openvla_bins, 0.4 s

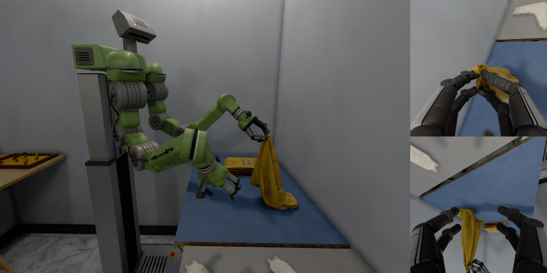R 62 185 707, 36 65 67, -86 -4 51, 70, tips 18 -43 146, 18 43 146, -18 43 146, -18 -43 146. L 279 4 963, 70 68 -22, -72 68 -16, 0, tips 20 11 146, 18 -4 146, -18 -8 147, -18 6 147. Base. Camera 563, -1 -97 -24

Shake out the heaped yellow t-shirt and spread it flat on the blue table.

119 135 123 111 119 132 142 128 128 128 128 128 128 128 128 128 128 128 128 82 167 139 138 129 143 0 128 128 128 128 128 128 128 128 128 128 128 128 128 128 128
